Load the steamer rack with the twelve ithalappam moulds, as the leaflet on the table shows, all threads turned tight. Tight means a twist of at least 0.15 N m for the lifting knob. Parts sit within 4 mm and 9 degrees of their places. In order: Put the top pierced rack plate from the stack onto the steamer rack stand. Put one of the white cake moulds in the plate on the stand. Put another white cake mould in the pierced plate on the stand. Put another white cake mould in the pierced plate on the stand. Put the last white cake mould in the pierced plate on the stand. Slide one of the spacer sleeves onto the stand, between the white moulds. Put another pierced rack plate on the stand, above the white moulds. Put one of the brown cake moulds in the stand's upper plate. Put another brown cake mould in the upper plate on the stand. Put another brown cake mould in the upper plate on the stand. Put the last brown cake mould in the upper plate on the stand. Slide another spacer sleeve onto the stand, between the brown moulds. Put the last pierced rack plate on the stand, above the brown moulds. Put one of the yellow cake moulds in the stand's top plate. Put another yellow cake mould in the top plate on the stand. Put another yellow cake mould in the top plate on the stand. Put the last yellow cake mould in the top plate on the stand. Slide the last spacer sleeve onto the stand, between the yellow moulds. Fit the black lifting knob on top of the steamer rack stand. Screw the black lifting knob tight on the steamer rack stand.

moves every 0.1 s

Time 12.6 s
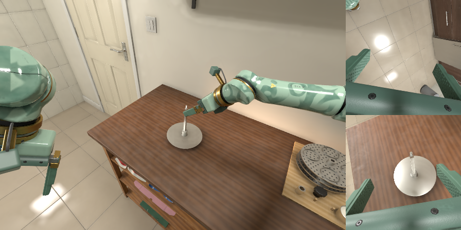C541 R520596374451570552572500569110e609552307 L422577284462586466416453474110e397499256 E480540

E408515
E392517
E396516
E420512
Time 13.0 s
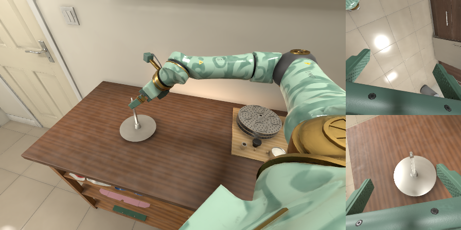C544 R459595370434570527538500592110e567551346 L407575248479586454434453442110e395497213 E456544

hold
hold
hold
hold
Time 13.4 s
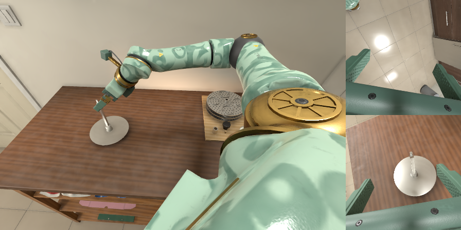C546 R437595362430570516523500597110e548550356 L405575234487586451444453432110e400497196 E447546

hold
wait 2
R500507499
R500516499
R501527500
